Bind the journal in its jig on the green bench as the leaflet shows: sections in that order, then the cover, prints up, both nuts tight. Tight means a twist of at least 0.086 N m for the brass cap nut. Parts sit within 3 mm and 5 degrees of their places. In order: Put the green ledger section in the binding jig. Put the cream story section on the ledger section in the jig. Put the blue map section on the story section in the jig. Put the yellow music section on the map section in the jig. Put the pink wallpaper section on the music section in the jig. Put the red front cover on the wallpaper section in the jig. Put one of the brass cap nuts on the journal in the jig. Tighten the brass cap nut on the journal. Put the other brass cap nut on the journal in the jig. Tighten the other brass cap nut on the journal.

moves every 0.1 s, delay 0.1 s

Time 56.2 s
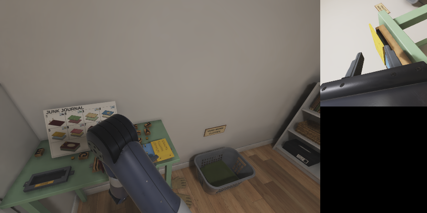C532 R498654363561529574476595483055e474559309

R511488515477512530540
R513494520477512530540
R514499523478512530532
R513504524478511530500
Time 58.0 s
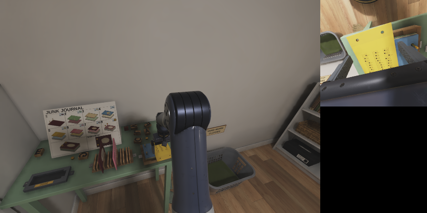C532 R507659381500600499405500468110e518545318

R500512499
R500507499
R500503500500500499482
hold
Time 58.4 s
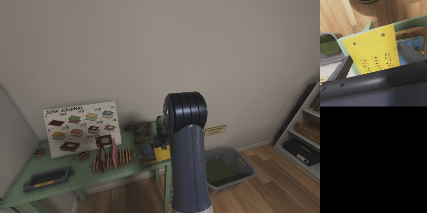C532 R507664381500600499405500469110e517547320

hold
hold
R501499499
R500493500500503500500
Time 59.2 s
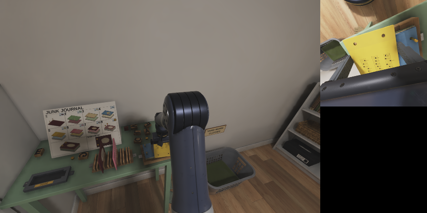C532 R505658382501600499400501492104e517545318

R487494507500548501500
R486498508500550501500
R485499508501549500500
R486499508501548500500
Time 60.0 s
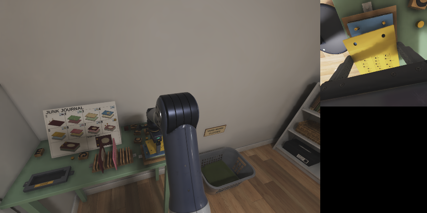C532 R494656388500600500467500594104e513548321

hold
hold
R501500499500500500500
hold
R499500499
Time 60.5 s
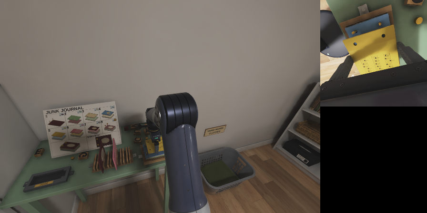C532 R494656388500600500473500596104e512548321

R496500499
R495500498
R495500498
R496500498
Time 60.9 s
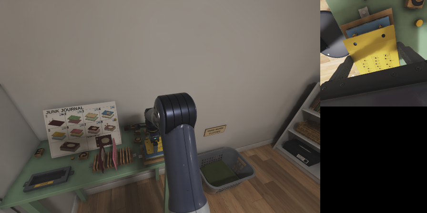C532 R492657388500600500473500596104e511548322

R496500498
R495500497500499500500
R496501498
R497502499
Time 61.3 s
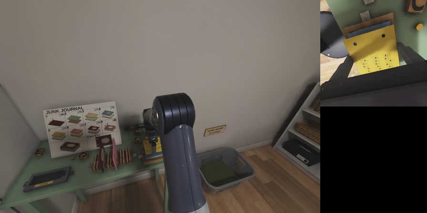C532 R490657387500600500472500596104e510549321

R499503499
R500504499
R501505499
R501505499
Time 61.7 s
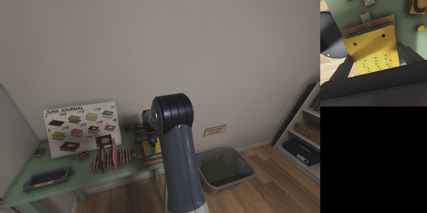C532 R489659387500600500472500596104e510549322

R501504500
R501502500
R501499500
hold
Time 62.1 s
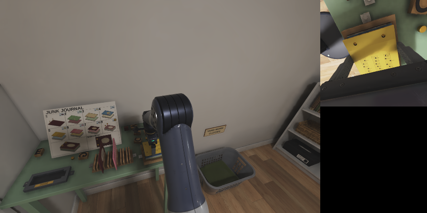C532 R489660387500600499472501596104e510550323

hold
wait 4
R501498500
R501497500
hold
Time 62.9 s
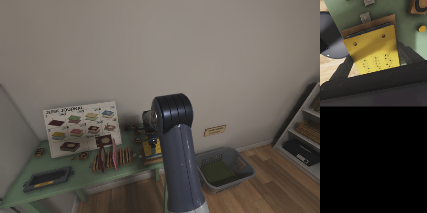C532 R489660387500600500472500596104e510550323

R501499499
R501502499
R501503499
R501502500
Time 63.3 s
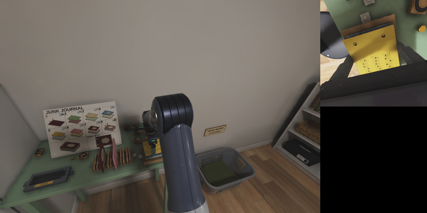C532 R489660387500600500472500596104e510550323

R501499500
hold
hold
hold
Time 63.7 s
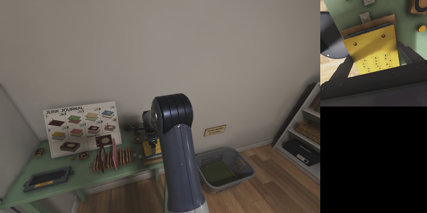C532 R489660387500600500472500596104e510550323

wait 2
R501499499
R501498499
R500497499
hold
R500499499
R500502499
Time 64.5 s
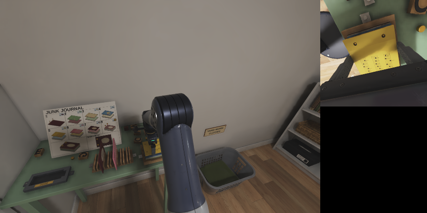C532 R489659387500600500472500596104e510549323

R500503499
hold
hold
hold
R501504500
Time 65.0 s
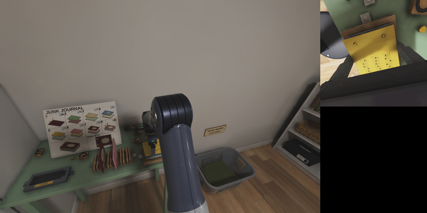C532 R489660387500600500472500596104e509550323

R502507500
R501507500
R501505500500500500510
hold
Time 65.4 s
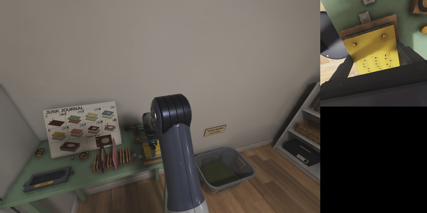C532 R489663387500600500472500596104e509551324

R501500499
hold
R500498499
R500489499
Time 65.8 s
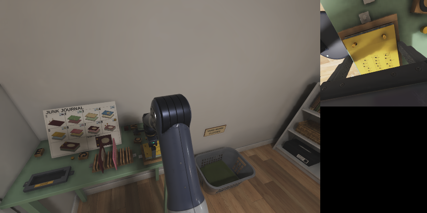C532 R489664387500600500472500596110e509551325

R498478498501498500460
R490468492505490498460
R480463485509480495460
R469464477512470493460
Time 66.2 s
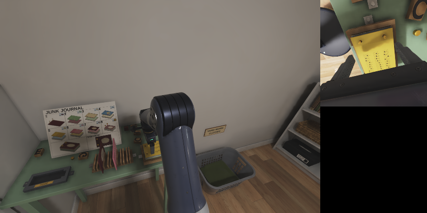C532 R486653385502600505462496592093e509547319

R462471473515463491460
R459481471516460490460
R457489471516459490460
R456496471516459491464
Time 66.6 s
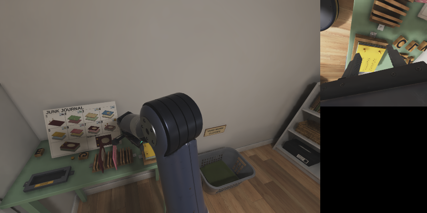C532 R469642373506595530417488555057e507539301

R455501470517459491500
R457504471516461492500
R459504472514463492500
R471502480510473494500
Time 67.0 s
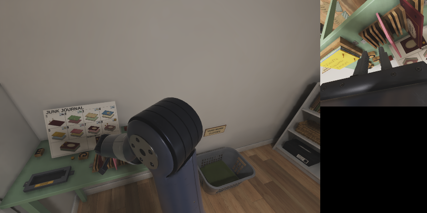C532 R450643361493585553400495495026e504537291

R482501488506484497500
R492501495503493499500
hold
hold
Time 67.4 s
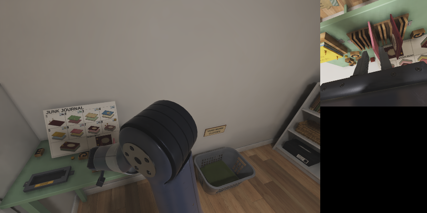C532 R442644356485581557404501473026e502537289

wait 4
R501499501
hold
hold
hold
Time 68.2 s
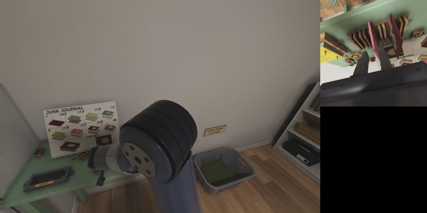C532 R442644356485581557404501473026e502537289

R500509506
R498518512
R497519514
R497515511500499500474
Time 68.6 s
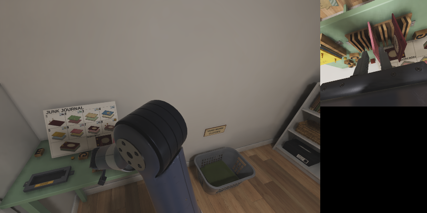C532 R441649360485581557404501473026e497540293

R499508506
R501502502
hold
hold
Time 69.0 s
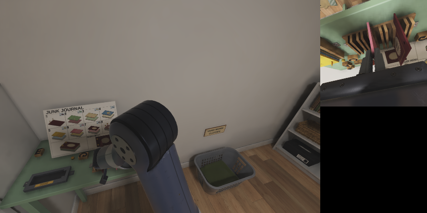C532 R441652362484581557404501473006e495541295

hold
R502497500
R501489500
R502477500
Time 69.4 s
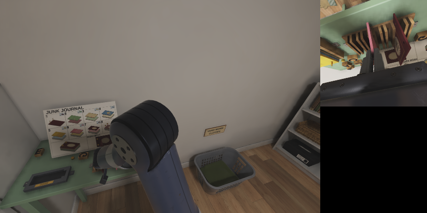C532 R441651362484581557404501473005e496541295

R505465500501500498500
R510461501503500494500
R523470503506500484500
R535485505508500475500
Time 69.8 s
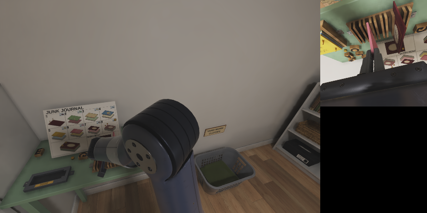C532 R444637363490580559404508473005e503537290

R545496507510499468500
R551502507512499464500
R555506507513499461500
R555508508513499461500
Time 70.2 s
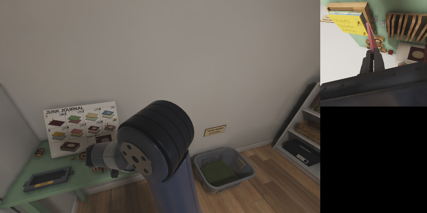C532 R464636365525566571421556476005e501538289

R555511508513499461500
R556514507513499462500
R552518506511499465500
R548522505510499468500
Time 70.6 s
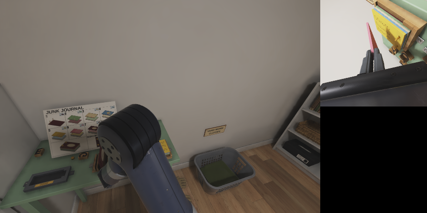C532 R487641369552529580465593489005e488545299

R537526504508499475500
R525527502506500483500
R515524501504500490500
R507517500501500496500
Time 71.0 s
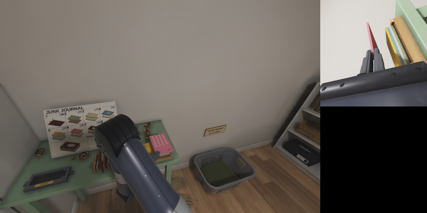C532 R501652370557501582498600500005e473564317

R503508499500500499500
hold
R501500500
R501500500
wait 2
